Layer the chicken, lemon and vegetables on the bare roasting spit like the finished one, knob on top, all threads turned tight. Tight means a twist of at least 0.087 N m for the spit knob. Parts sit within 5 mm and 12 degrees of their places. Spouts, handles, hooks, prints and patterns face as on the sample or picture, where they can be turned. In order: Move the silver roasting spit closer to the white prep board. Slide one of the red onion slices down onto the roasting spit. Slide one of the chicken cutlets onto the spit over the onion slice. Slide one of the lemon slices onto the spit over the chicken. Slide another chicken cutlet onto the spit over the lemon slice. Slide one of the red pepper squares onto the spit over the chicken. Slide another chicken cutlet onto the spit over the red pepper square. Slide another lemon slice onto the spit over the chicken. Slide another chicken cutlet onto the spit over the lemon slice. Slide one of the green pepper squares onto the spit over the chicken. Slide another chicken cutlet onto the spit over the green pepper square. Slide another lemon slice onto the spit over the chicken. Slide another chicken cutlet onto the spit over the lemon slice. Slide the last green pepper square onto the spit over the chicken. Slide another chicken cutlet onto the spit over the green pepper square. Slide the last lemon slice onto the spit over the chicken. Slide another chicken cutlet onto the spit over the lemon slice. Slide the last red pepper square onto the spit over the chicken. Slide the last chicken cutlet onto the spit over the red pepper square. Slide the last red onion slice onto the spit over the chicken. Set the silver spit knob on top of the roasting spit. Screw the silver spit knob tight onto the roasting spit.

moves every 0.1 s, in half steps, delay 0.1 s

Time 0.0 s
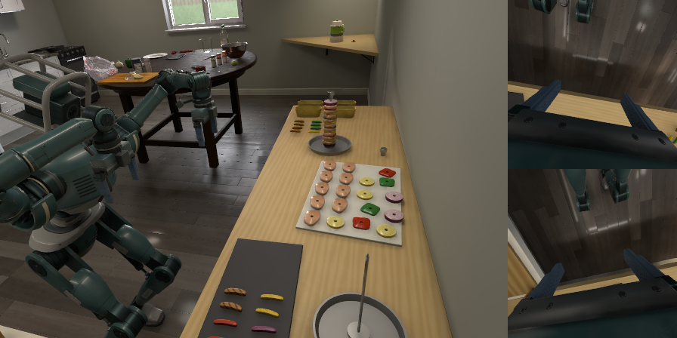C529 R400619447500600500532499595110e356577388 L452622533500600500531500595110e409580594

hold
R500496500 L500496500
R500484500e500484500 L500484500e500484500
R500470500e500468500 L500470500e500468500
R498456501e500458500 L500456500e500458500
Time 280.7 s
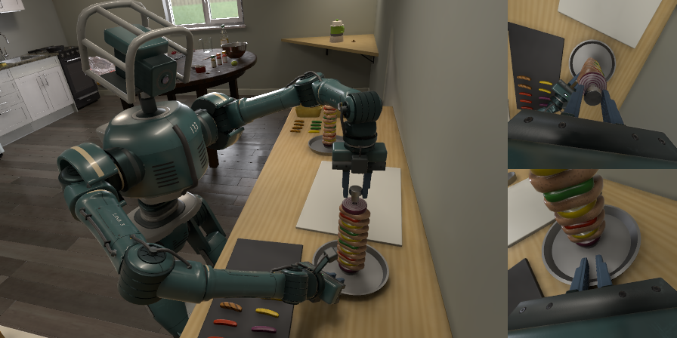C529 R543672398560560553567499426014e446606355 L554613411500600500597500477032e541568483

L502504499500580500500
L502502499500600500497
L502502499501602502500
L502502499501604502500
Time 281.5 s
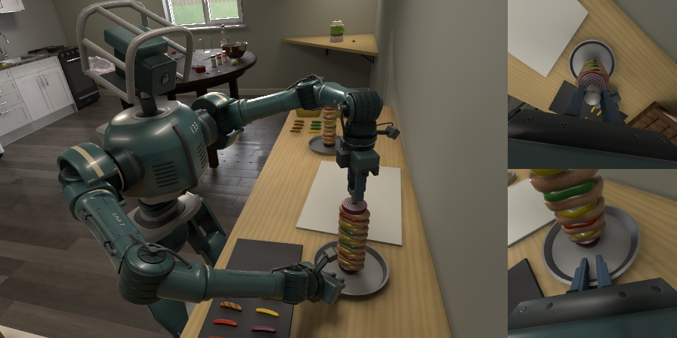C529 R543672398560560553567499426014e446606355 L554613411500600500501500400030e542572483

hold
hold
hold
L502502499501548502497
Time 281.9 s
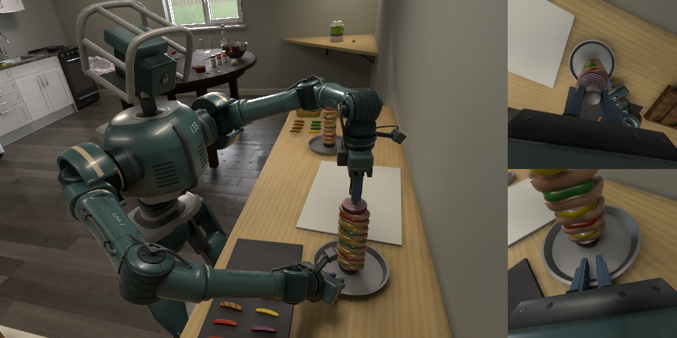C529 R543672398560560553567499426014e446606355 L554613411500600500483500401029e542572483

L502502499501586502497
L502502499500562500500
L503504497500524500500
hold
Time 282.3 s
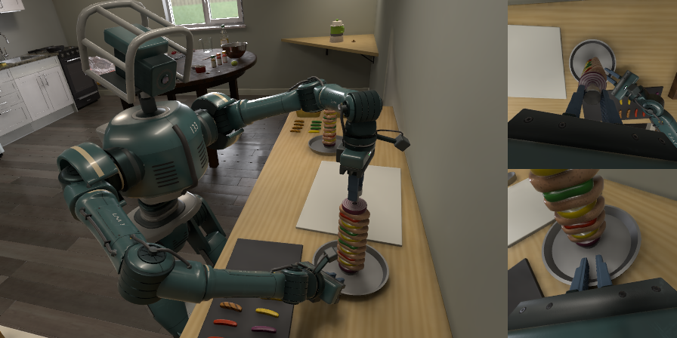C529 R543672398560560553567499426014e446606355 L554613411500600500446500416029e542573483

L503504497500502500497
L502504499500502500497
L502504499500502500497
L503504497500500500497
L503504497500500500497
L503504497500502500497
L503504497500502500497
hold
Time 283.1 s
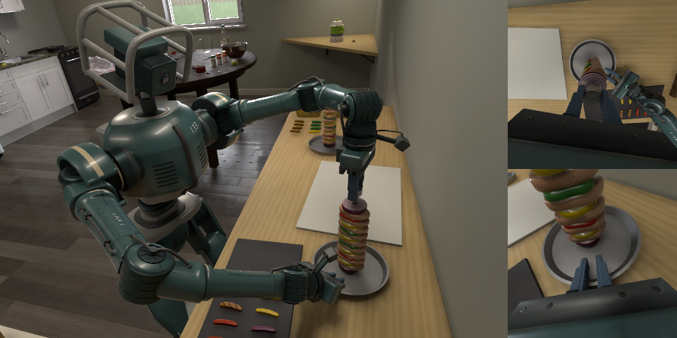C529 R543672398560560553567499426014e446606355 L554613411500600500445500417029e542573483

L502504499500508500500
L502504499500542500500
L503504497500580500500
L503502497500600500500
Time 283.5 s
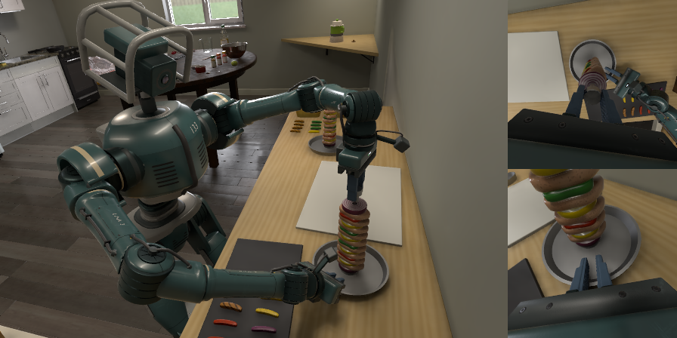C529 R543672398560560553567499426014e446606355 L554613411500600500435500424029e542574483

L502502499501606502500
L500502500501606502500e500500500
L502502499500604500500
L502502499500606500500
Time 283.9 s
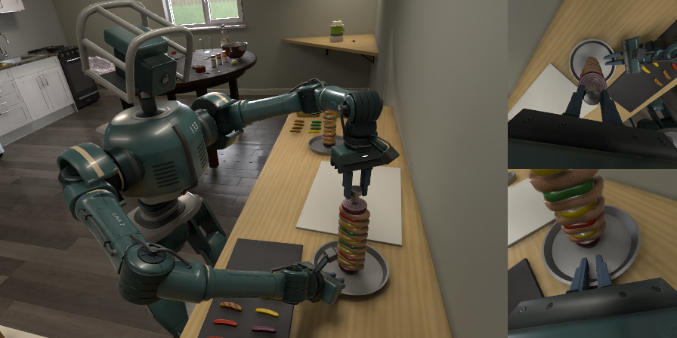C529 R543672398560560553567499426014e446606355 L554613411500600500400500498030e542574482

L502502499501598502500
L502504499501562502500
hold
hold
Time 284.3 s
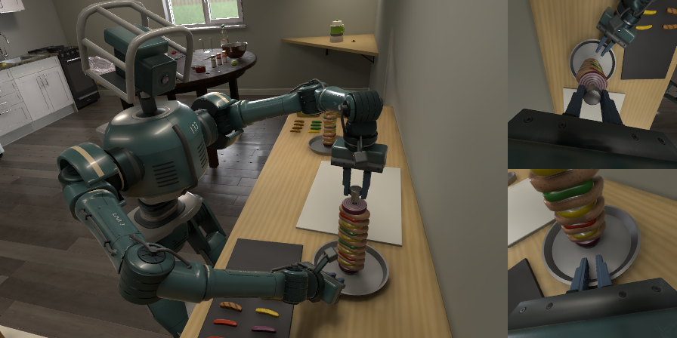C529 R543672398560560553567499426014e446606355 L554613411500600500414500551029e542575482

hold
R496502501498498504536 L502502499500502500540
R494482500 L502500499500502500540
R495462494 L502498499498500501537
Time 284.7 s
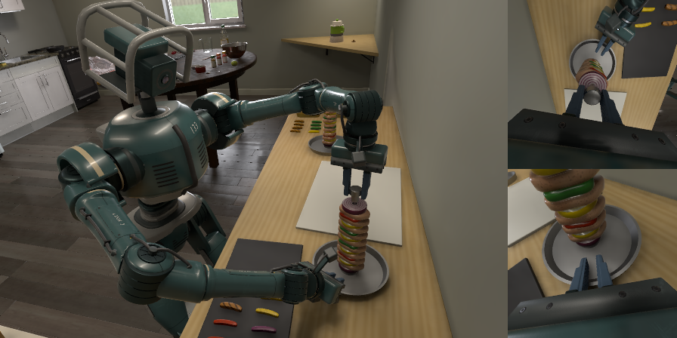C529 R543672399558561554568500426024e445604354 L554613410500600500414500552038e542575482

R487450487 L498492501
R471454475 L498476501500500500500
R461458462 L500456500
R455462459 L495450509e491462505
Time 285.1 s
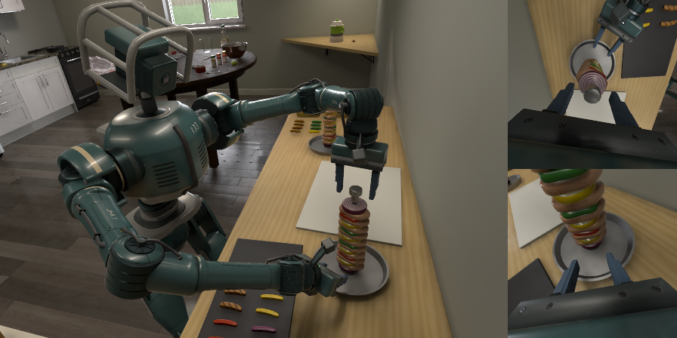C529 R540663396558562553568500426050e442597351 L554611411500600500414500551069e542574482

R458466462 L489458525e494456524
R468474472 L481474555e500462560
R480484483 L472490581e508480584
L468496589
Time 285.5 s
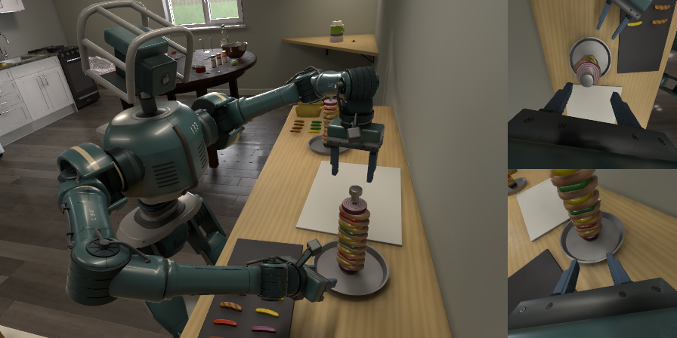C529 R530655387558561553568500426050e431591344 L551602419500600500414500552070e542566493

R499498498 L468496587
L476498565
L485500538
L491500518
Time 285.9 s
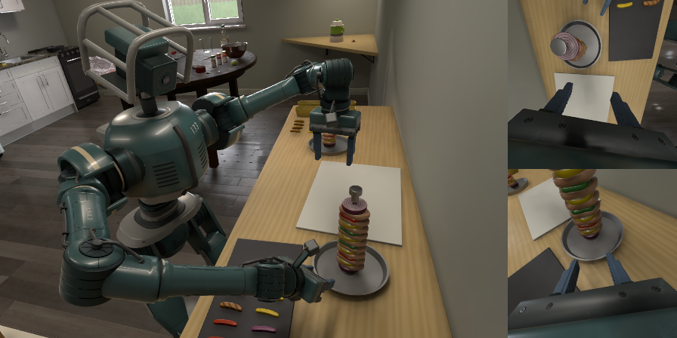C529 R530654387558561553568500426050e431591344 L545601434500600499414501552070e542567506

hold
hold
hold
hold
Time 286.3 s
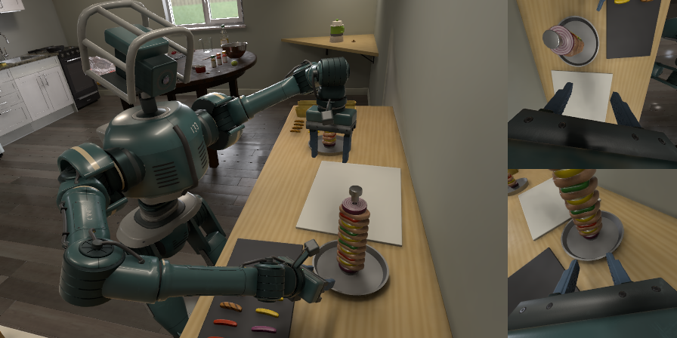C529 R530654387558561553568500426050e431591344 L544601436500600500414500552070e542567508

hold
L500500500
hold
hold
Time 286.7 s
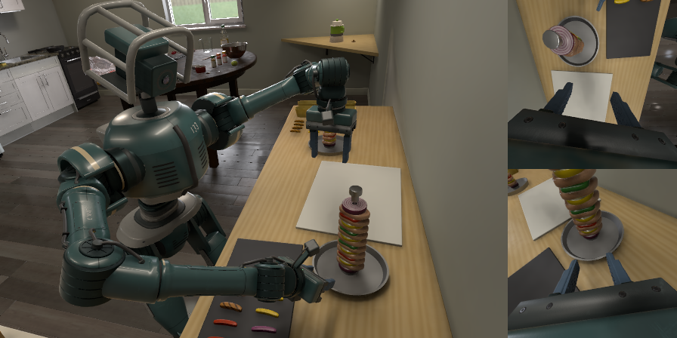C529 R530654387558561553568500426050e431591344 L544601436500600500414500552070e542567508

hold
hold
hold
hold
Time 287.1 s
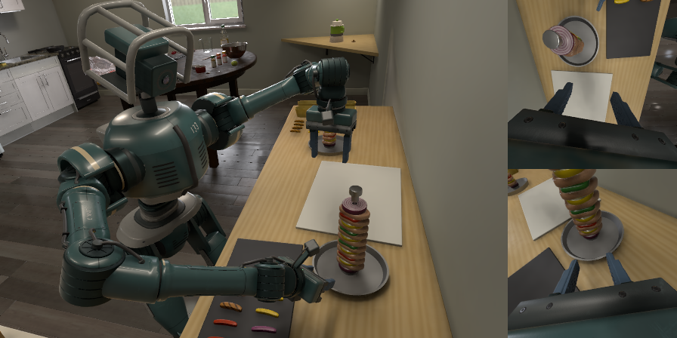C529 R530654387558561553568500426050e431591344 L544601436500600500414500552070e542567508

done
